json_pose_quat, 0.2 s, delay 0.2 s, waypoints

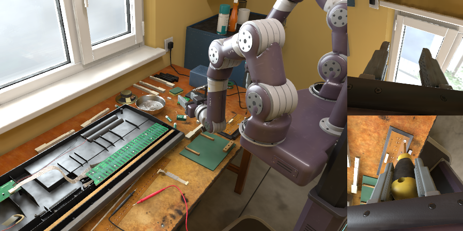R 370 -185 956, 0 1 -100, -71 -70 0, 32. L 491 95 933, 98 -21 -6, 21 98 0, 50. Base. Camera -272 793 1553, 63 -52 -57, -62 -79 4
{"right": {"position": [0.370, -0.185, 0.956], "rotation": [0.003, -0.923, 0.385, 0.003], "gripper": 0.032}, "left": {"position": [0.491, 0.095, 0.933], "rotation": [0.683, 0.076, 0.723, -0.075], "gripper": 0.050}, "base": [0.000, 0.000, 0.000]}

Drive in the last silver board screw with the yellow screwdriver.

{"right": {"position": [0.370, -0.187, 0.942], "rotation": [0.003, -0.922, 0.388, 0.002], "gripper": 0.000}, "left": {"position": [0.491, 0.096, 0.933], "rotation": [0.684, 0.081, 0.721, -0.080]}}
